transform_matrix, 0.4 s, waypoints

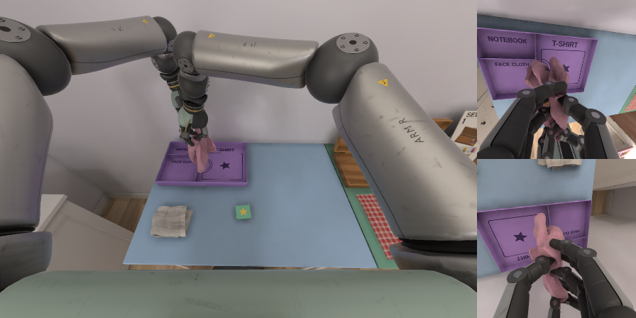R 562 171 1029, 11 24 -96, 2 97 25, 3, tips 0 -9 145, 23 -2 146, 0 12 148, -23 -5 142. L 652 171 1030, -11 -24 -96, -2 -97 24, 4, tips 0 9 145, 23 7 141, 0 -12 149, -23 -2 146. Base. Head 0 52. Camera 132 1 1452, 62 0 -79, 0 -100 0
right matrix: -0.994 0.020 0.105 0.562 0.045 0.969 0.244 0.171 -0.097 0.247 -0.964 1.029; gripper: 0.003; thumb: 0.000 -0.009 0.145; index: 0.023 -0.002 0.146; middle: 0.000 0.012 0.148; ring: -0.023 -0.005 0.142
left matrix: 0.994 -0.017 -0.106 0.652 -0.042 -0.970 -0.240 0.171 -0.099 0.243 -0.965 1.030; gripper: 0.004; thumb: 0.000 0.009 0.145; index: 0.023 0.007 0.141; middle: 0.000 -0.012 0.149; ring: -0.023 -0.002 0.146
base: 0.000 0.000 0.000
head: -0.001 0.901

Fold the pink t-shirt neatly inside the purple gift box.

right matrix: -0.994 0.021 0.105 0.562 0.046 0.969 0.243 0.171 -0.096 0.247 -0.964 1.029; gripper: 0.000; thumb: 0.000 0.016 0.130; index: 0.023 -0.013 0.140; middle: 0.000 -0.009 0.140; ring: -0.023 -0.009 0.140
left matrix: 0.994 -0.016 -0.110 0.652 -0.042 -0.970 -0.238 0.172 -0.103 0.241 -0.965 1.031; gripper: 0.000; thumb: 0.000 -0.016 0.130; index: 0.023 0.009 0.140; middle: 0.000 0.009 0.139; ring: -0.023 0.010 0.140
